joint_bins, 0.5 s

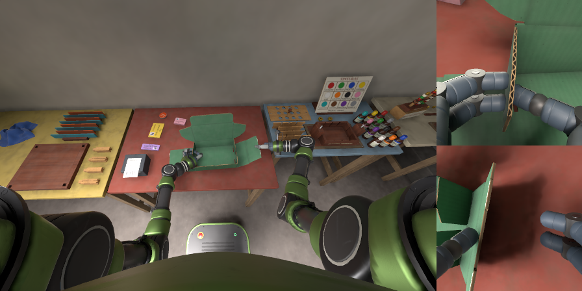R joints 27 14 74 72 -106 48, 576 -261 92, 46 51 -72, 29 -86 -42, 60, tips 0 -39 138, 12 38 139, -12 38 140. L joints 3 -7 82 78 -52 18, 585 136 36, 88 -14 -46, -12 -99 6, 0, tips 0 7 128, 12 -7 131, -12 -8 129. Torso joints 670. Base. Camera 100 -2 881, 52 -1 -85, -2 -100 0

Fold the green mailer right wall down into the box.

98 108 170 131 150 158 122 128 128 129 128 129 128 128 128 128 128 128 129 128 128 128 1 128 128 128 128 129 127 128 129 127 128 128 128 128
